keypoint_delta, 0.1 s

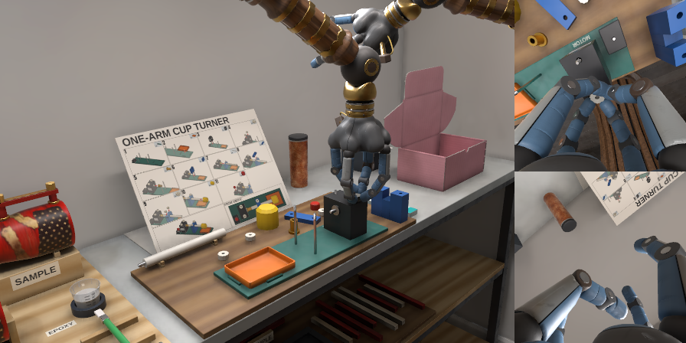R 196 126 1225, -66 58 48, -47 -82 34, 18, tips 0 34 121, 71 16 184, 0 72 179, -77 0 179. L 207 390 968, 0 100 -1, 54 1 84, 18, tips 0 17 175, 10 16 171, 4 -21 177, -15 -2 176. Base. Camera 515, -2 32 95, 100 5 0

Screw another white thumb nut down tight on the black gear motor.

R500500500498496501503504498t500500500i500499500m500500500r500499500 L497500501491500487507500513t500487492i484487490m504527483r518499489 B500500500
